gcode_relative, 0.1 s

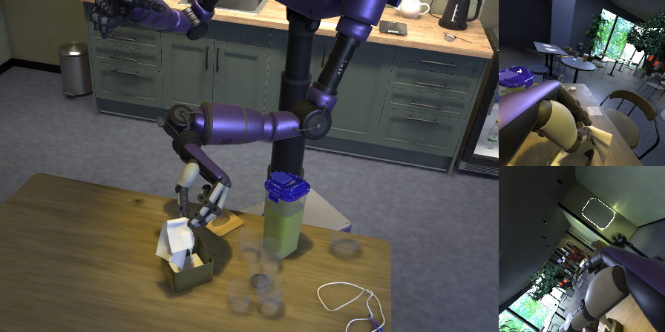R 684 -70 1409, -20 98 6, 98 19 6, 168, tips 26 -19 216, 37 182 218, 7 183 219, -22 184 213, -49 181 180. L 769 536 982, 57 49 -66, 65 -76 0, 0, tips 28 -56 214, 39 -79 216, 10 -75 213, -18 -75 98, -39 -73 89. Camera 1333 1604 1994, -47 -68 -56, -84 53 7

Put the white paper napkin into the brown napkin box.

T2 G91 G1 X-4.7 Y0.7 Z-14.0 A0.3 B-0.1 C-0.1 S0.0
